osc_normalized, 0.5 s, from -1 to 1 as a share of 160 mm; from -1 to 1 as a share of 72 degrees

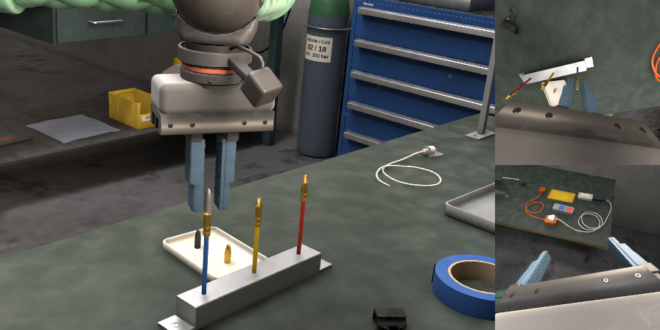R 869 -27 1157, 38 68 -63, 92 -31 22, 110. L 621 792 939, 0 0 -100, 39 -92 0, 16. Camera 1296 868 1220, -94 -5 -34, -8 99 6

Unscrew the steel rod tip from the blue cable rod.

[0.000, 0.000, 0.000, 0.000, 0.000, 0.000, -1.00, 0.002, 0.002, 0.003, -0.001, 0.001, 0.272, 1.00]
